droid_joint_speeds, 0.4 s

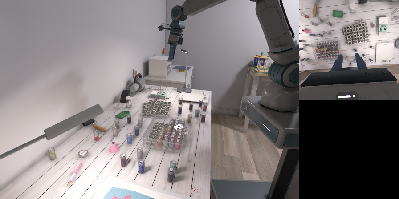R joints -2 24 -36 90 18 63 -22, 557 -217 1120, 13 -4 -99, -26 -96 0, 40. Torso joints 542. Base. Camera 629 804 1276, 4 -93 -37, -100 -5 0

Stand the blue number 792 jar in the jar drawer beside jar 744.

[0.13, 0.15, 0.11, 0.31, 0.12, -0.36, -0.20, 0.64, 0.000, 0.000, 0.000, 0.000]
